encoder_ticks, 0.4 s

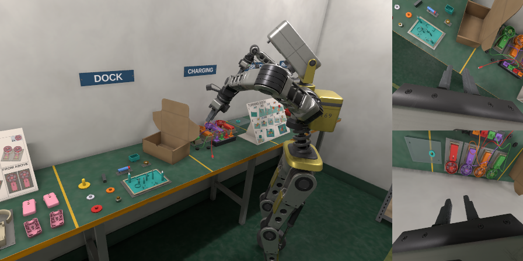R joints 121 93 -86 101 -94 101 21, 376 -521 1212, 42 -10 -90, 26 97 1, 29. L joints 131 44 -124 121 -91 56 59, 455 141 1112, 45 -14 -88, -30 -95 0, 25. Torso joints 478. Base. Camera 293 1200 1507, 19 -90 -40, -97 -23 5
3426,3104,1069,3196,975,3197,2284,29,3540,2544,633,3428,1008,2683,2715,25,478,0,0,2048

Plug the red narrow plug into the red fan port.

3426,3104,1069,3195,975,3197,2284,29,3516,2523,638,3413,1011,2671,2694,20,477,0,0,2048
